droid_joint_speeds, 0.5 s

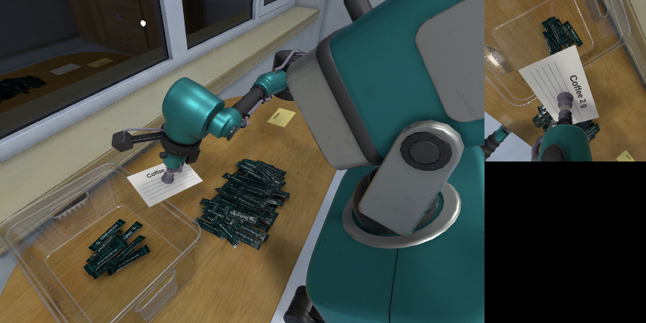R joints 128 36 -85 130 73 -88 28, 477 -40 209, 34 13 -93, 87 -42 26, 0. Torso joints 215. Camera 172 216 591, 35 -66 -67, -87 -49 2

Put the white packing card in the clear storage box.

[-0.15, -0.65, -0.11, -0.60, -0.18, 0.16, 0.18, 1.00, 0.001]
